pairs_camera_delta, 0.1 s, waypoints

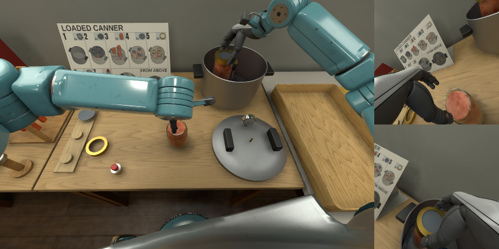R 145 -253 555, -33 55 76, -9 -83 56, 68, tips 15 5 125, 24 89 126, 6 88 125. L -66 -13 490, 0 56 83, 55 69 -47, 72, tips 16 -3 125, 24 -91 125, 6 -91 125. Base. Camera 1321, 0 -57 -82

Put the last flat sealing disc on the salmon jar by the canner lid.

R: position x=+0 y=+22 z=+32 rotation rx=+0.1 ry=+0.3 rz=+0.4 grip=-14 thumb thumb_x=+1 thumb_y=+24 thumb_z=-2 index index_x=-1 index_y=-11 index_z=+0 middle middle_x=+0 middle_y=-12 middle_z=-2 | L: position x=-71 y=-24 z=+3 rotation rx=-0.3 ry=-5.3 rz=-7.8 grip=+11 thumb thumb_x=+0 thumb_y=+5 thumb_z=+0 index index_x=+0 index_y=-5 index_z=+0 middle middle_x=+0 middle_y=-6 middle_z=+0 | base forward=+0 left=+0 turn_left=+0.0
